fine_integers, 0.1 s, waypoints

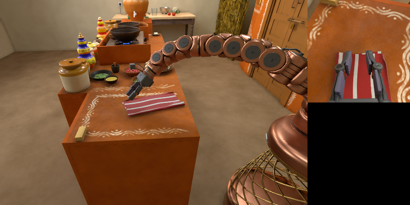R 777 413 860, 32 64 -70, 89 -45 0, 30. Camera 167 902 1321, 57 -61 -55, -74 -67 -2
77673,41278,86038,-21860,-13473,-9255,2977

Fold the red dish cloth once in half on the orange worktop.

76985,41268,86310,-21905,-13385,-9232,2976
